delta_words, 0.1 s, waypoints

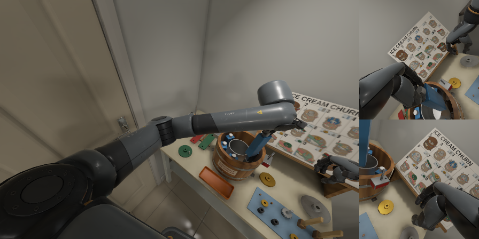R 567 483 203, 1 100 0, 39 0 92, 26, tips 16 25 123, 25 68 125, 6 68 125, -13 40 66. L 365 374 333, 0 100 0, -87 0 -50, 12, tips 16 -30 123, 25 -60 125, 6 -58 124, -13 -42 57. Base. Camera 746, 0 67 74, 100 0 0

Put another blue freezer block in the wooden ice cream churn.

R left 2 up 1 close 1t500501500i500500500m500499500r500500500 L right 7 down 62 near 2 tipright 1 close 12t504476491i499516494m500509496r500500500 B500500500
